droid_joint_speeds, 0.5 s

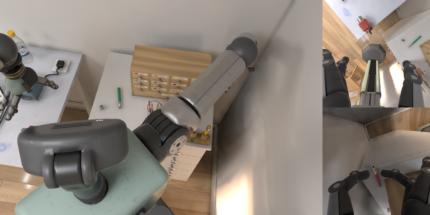R joints -13 105 -57 60 -17 48 -32, 216 -825 60, 10 9 -99, -47 88 3, 23, tips 0 -23 128, 23 102 130, 0 18 129, -23 102 130. L joints 134 5 -113 94 -69 43 -92, 485 -19 350, 0 0 -100, 0 -100 0, 126, tips 0 76 145, 23 -101 130, 0 -74 147, -23 -101 130. Torso joints 766. Base. Camera -106 -23 1125, 33 -35 -88, -66 -75 5

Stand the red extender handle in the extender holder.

[-0.59, 0.02, 0.64, 0.04, -0.06, -0.07, -0.30, 0.80, 0.000, 0.004, 0.000, 0.000, 0.000, 0.000, 0.000, -0.002, 0.001, 0.000, 0.000, 0.000, 0.00, 0.00, 0.00, 0.00, 0.00, 0.00, 0.00, 0.00, 0.000, 0.000, 0.000, 0.000, 0.000, 0.000, 0.000, 0.000, 0.000, 0.000, 0.000, 0.000, 0.000, 0.000, 0.000, 0.000]
